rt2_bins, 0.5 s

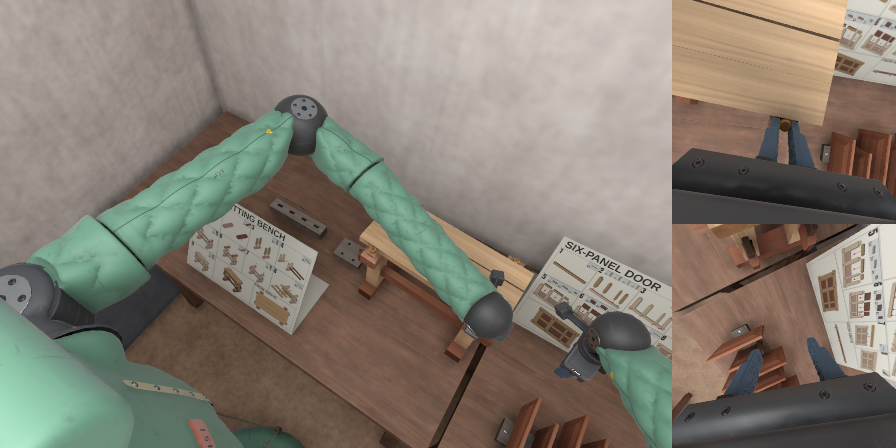R 763 -389 283, 14 1 -99, 99 1 14, 63. L 705 -200 270, 38 4 -93, 11 -99 1, 13. Base. Camera 234 -222 1193, 38 40 -83, 71 -70 -1

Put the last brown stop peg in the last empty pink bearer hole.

0 128 128 128 128 128 128 110 128 128 125 128 129 128 254 128 128 128
